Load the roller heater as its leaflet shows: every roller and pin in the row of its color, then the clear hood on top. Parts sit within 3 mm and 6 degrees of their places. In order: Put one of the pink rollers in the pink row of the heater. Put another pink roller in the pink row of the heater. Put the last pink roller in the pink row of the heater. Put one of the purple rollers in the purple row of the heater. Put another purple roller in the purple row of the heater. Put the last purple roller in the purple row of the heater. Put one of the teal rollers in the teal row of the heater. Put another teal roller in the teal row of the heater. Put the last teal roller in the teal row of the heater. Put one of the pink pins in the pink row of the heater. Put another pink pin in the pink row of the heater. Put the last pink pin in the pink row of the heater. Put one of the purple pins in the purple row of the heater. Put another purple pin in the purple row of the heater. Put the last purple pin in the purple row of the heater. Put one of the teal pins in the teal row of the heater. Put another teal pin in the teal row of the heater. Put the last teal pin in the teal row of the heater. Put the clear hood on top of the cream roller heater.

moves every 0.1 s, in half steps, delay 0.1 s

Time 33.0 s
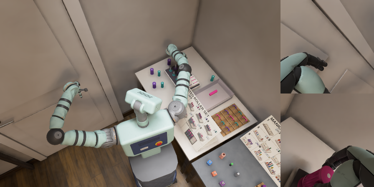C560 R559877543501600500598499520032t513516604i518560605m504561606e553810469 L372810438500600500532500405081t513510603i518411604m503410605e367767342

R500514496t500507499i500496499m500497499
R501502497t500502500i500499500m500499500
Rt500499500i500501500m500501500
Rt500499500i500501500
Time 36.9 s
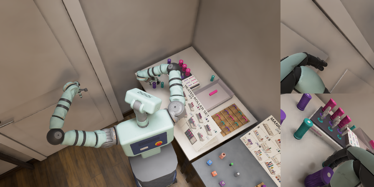C560 R499890495500600500598500520046t512510605i518568605m503569605e535807471 L371810438500600500532500405081t513510603i518411604m503410605e366768342

R502498499t500505500i500495500m500495500
hold
Rt500505500i500495500
Rt500504500i500495500m500495500
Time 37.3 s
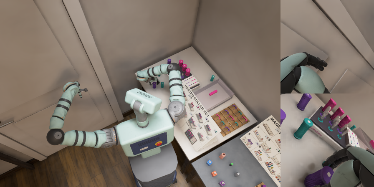C560 R499890495500600500598500520038t513514605i518564605m503565605e535807471 L371810438500600500532500405081t513510603i518411604m503410605e366768342

Rt500504500i500495500
Rt500504500i500495500m500496500
Rt500504500i500495500m500496500
Rt500505500i500494500m500496500
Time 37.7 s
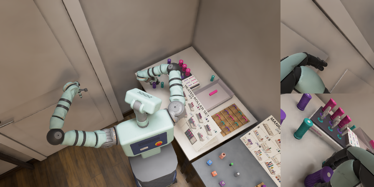C560 R499890495500600500598500520029t513518605i518559605m503560605e535807471 L371810438500600500532500405081t513510603i518411604m503410605e366768342

Rt500500499i500499500m500495500
Rt500505499i500497499m500499500
Rt501511497i499494498m500499499
Rt501514497i499493498m500499499
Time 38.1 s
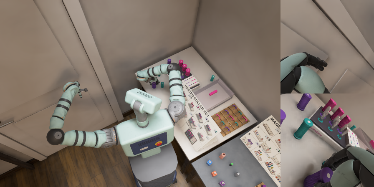C560 R499890495500600500598500520027t513519604i518557605m503559605e535807471 L371810438500600500532500405081t513510603i518411604m503410605e366768342

Rm500497499
Ri500492498m500496499
hold
Ri500491498
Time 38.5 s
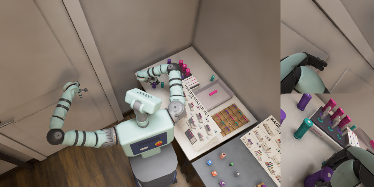C560 R499890495500600500598500520025t513520604i518557605m503559605e535807471 L371810438500600500532500405081t513510603i518411604m503410605e366768342

Rt501513498
Rt501513497
Rm501496499
R504498500
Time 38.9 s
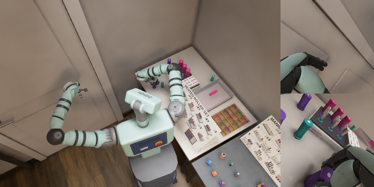C560 R499890495500600500598500520025t513520604i518557606m503559605e535807471 L371810438500600500532500405081t513510603i518411604m503410605e366768342

hold
hold
hold
R508474502500490500500
R515450502500482500500
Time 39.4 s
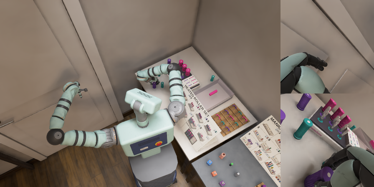C560 R499889495500600500598500521025t513520604i518557606m504559605e536805471 L371810438500600500532500405081t513510603i518411604m503410605e366768342

R518442503500480500500
R521442503500476500500
R533430508500470500500
R548422512500462500500
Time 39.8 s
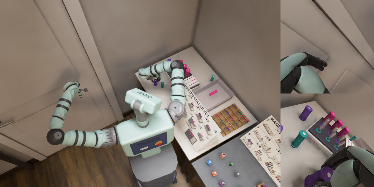C560 R503877497500600500592500538025t513520604i518557606m504559605e544794468 L371810438500600500532500405081t513510603i518411604m503410605e366768342

R576442519500458500500
R599466525500458500500e608480461
R610478528500458500500
R611480530499458498500
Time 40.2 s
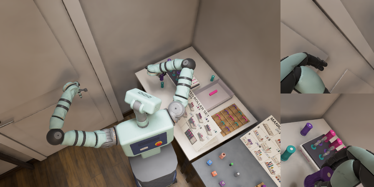C560 R521866501499600500576500565025t513520604i518557606m504559605e567787459 L371810438500600500532500405081t513510603i518411604m503410605e366768342

R610482528499460498500
R607484527500460500500
R608490529500458500500
R604496527502460499500
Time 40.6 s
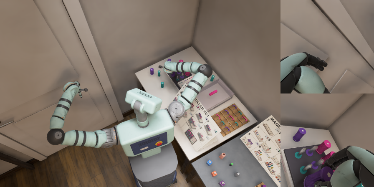C560 R545863508500600499551501586025t513520604i518557606m504559605e588788443 L371810438500600500532500405081t513510603i518411604m503410605e366768342

R578508519503468501500
R547516511501478502500
R521512503500490500500
hold
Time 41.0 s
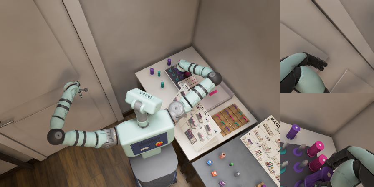C560 R559866512500600499532501595025t513520604i518557606m504559605e594790437 L372810438500600500532500405081t513510603i518411604m503410605e367768342

hold
hold
hold
hold
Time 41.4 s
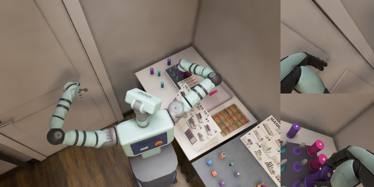C560 R559866512500600499532501595025t513520604i518557606m504559605e595790436 L371810438500600500532500405081t513510603i518411604m503410605e367768342

R499496498
R497496499
Rt502513497i499491497m500495498
hold
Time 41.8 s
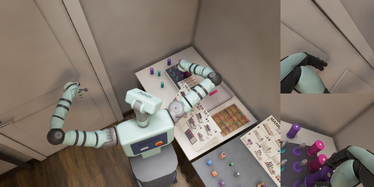C560 R559866512500600499532501595025t513520604i518557605m504559605e594790437 L372810438500600500532500405081t513510603i518411604m503410605e367768342

hold
R500508496503498498500
R498522497505498497500
R498532497503500498500
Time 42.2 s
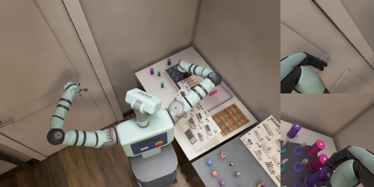C560 R559868512501600501531498595025t513520604i518557605m503558605e594791438 L372810438500600500532500405081t513510603i518411604m503410605e367768342

R500538496
R501542497
R499542498
R499528498
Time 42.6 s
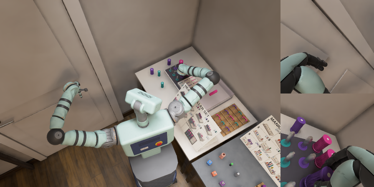C560 R559878512502600502531498595025t513520604i518556605m503558605e592794441 L372810438500600500532500405081t513510603i518411604m503410605e367768342

R501514497t500510498i499493499m500497499
Rt500503500i500498500m500499500
Rt500499500i500501500m500501500
Rt500499500m500501500
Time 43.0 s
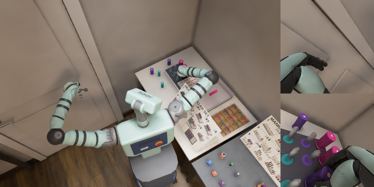C560 R559880512502600502531498595027t513519605i518558606m503559605e592795442 L372810438500600500532500405081t513510603i518411604m503410605e367768342

Rt500498500i500502500m500502500
Rt500498500i500502500m500502500
Rt500495500i500506500m500505500
hold
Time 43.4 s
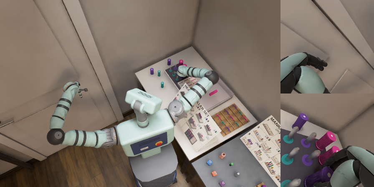C560 R559880512502600502531498595032t513516605i518561606m503562605e592795442 L372810438500600500532500405081t513510603i518411604m503410605e367768342

hold
hold
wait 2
R499446498500498500500i499501500
R493404500500494500500t500498500i499502500m500502500e512470471
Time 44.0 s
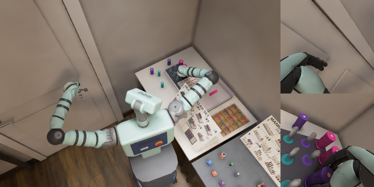C560 R559879512502600501531498595039t513513605i518564605m503565605e593793440 L372810438500600500532500405081t513510603i518411604m503410605e367768342

R453428511500492500500t500497500i500504500m500504500e487474506
R411472523500490500500e455486549
R390498531498488501500
R385508535498488501500i500501500
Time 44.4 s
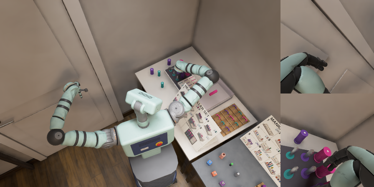C560 R546867516501600502525498597045t513511605i518568605m503568605e585790447 L372810437500600500532500405081t513510603i518411604m503410605e367767342

R388514533500488500500
R390516529501488502500
R390516529499488503500
R390518529499490503500
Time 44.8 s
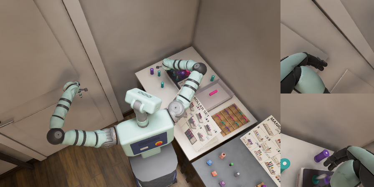C560 R521871523501600500516500599046t513510605i518568605m503569605e568793461 L371810438500600500532500405081t513510603i518411604m503410605e367768342

R390520531501490502500
R394522531501488502500
R423528520501490502500
R457528511501494502500
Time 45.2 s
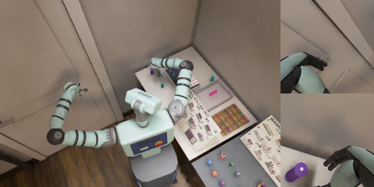C560 R498876530500600499508501600046t513510605i518568605m503569605e550799468 L371810438500600500532500405081t513510603i518411604m503410605e367768342

R483516503
hold
hold
hold
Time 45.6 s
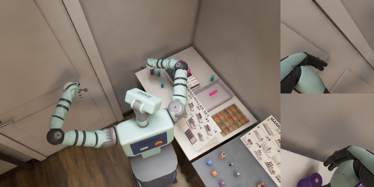C560 R494880531500600499506501600046t513510605i518568605m503569605e547801469 L371810438500600500532500405081t513510603i518411604m503410605e366768342

hold
hold
hold
R504496500
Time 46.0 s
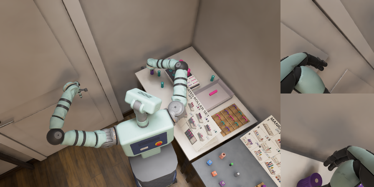C560 R494880531500600500506500600046t513510605i518568605m503569605e547801469 L371810438500600500532500405081t513510603i518411604m503410605e367768342

hold
hold
hold
R501532497
R500560496
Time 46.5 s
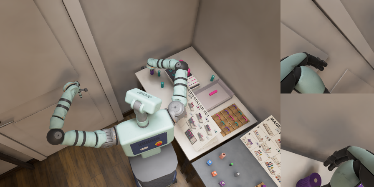C560 R494881531500600500506500600046t513510605i518568605m503569605e547803470 L371810438500600500532500405081t513510603i518411604m503410605e366768342

R502548496
R503522498
hold
hold
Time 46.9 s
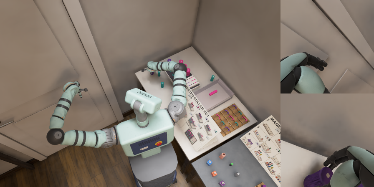C560 R494890531500600499506501600046t513510605i518568605m503569605e546808470 L371810438500600500532500405081t513510603i518411604m503410605e366768342

R501496497
Rt500503500i500497500m500497500
Rt500505500i500495500m500495500
Ri500495500
